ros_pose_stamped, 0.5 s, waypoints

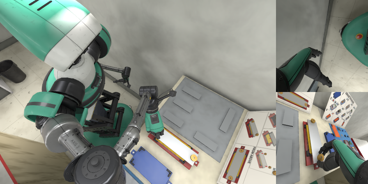R 428 -156 914, 0 0 -100, 36 -93 0, 24, tips 14 27 124, 24 65 125, 6 66 125, -10 43 56, -22 41 51. L 96 308 605, -80 -2 -60, -51 -51 69, 96, tips 15 12 123, 21 -106 124, 4 -106 125, -13 -107 122, -28 -104 102. Base. Camera 385 -340 1574, -10 50 -86, 99 13 -4
right_pose: {position: {x: 0.4280, y: -0.1564, z: 0.9141}, orientation: {x: 0.983, y: 0.183, z: 0.001, w: 0.001}}
right_gripper: {position: 0.0236}
right_thumb: {thumb_x: 0.0143, thumb_y: 0.0265, thumb_z: 0.1245}
right_index: {index_x: 0.0239, index_y: 0.0648, index_z: 0.1250}
right_middle: {middle_x: 0.0057, middle_y: 0.0655, middle_z: 0.1253}
right_ring: {ring_x: -0.0103, ring_y: 0.0429, ring_z: 0.0557}
right_little: {little_x: -0.0218, little_y: 0.0415, little_z: 0.0510}
left_pose: {position: {x: 0.0963, y: 0.3082, z: 0.6049}, orientation: {x: 0.778, y: -0.441, z: -0.385, w: 0.229}}
left_gripper: {position: 0.0960}
left_thumb: {thumb_x: 0.0151, thumb_y: 0.0120, thumb_z: 0.1231}
left_index: {index_x: 0.0211, index_y: -0.1057, index_z: 0.1242}
left_middle: {middle_x: 0.0040, middle_y: -0.1062, middle_z: 0.1253}
left_ring: {ring_x: -0.0125, ring_y: -0.1069, ring_z: 0.1215}
left_little: {little_x: -0.0281, little_y: -0.1044, little_z: 0.1022}
base: {forward: 0.0000, left: 0.0000, turn_left: 0.000}

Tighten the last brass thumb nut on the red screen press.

right_pose: {position: {x: 0.4276, y: -0.1570, z: 0.9134}, orientation: {x: 0.777, y: 0.629, z: -0.001, w: -0.001}}
right_gripper: {position: 0.0361}
right_thumb: {thumb_x: 0.0145, thumb_y: 0.0201, thumb_z: 0.1245}
right_index: {index_x: 0.0239, index_y: 0.0715, index_z: 0.1250}
right_middle: {middle_x: 0.0056, middle_y: 0.0724, middle_z: 0.1252}
right_ring: {ring_x: -0.0103, ring_y: 0.0412, ring_z: 0.0615}
right_little: {little_x: -0.0213, little_y: 0.0397, little_z: 0.0557}
left_pose: {position: {x: 0.0963, y: 0.3080, z: 0.6048}, orientation: {x: 0.778, y: -0.444, z: -0.380, w: 0.231}}
